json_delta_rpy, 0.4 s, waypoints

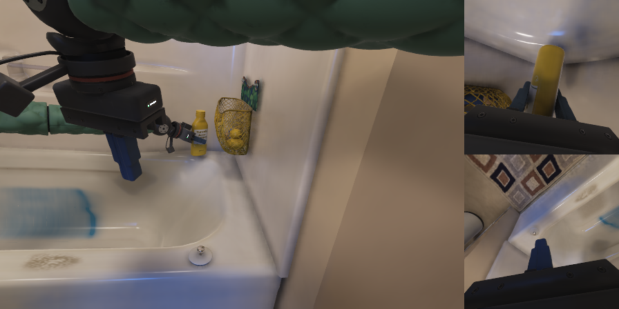R 524 42 264, 23 9 -97, -34 94 0, 0. L 1085 459 92, 89 -20 -42, 22 98 0, 43. Camera 374 -236 410, 76 54 -36, 61 -79 10

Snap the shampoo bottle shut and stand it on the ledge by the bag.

{"right": {"position": {"x": 0.0, "y": 0.0, "z": -0.1}, "rotation": {"roll": 0.0, "pitch": -0.9, "yaw": 0.0}}, "left": {"position": {"x": 54.1, "y": -11.9, "z": -6.7}, "rotation": {"roll": -0.6, "pitch": 0.1, "yaw": 0.4}, "grip": 0.36}}
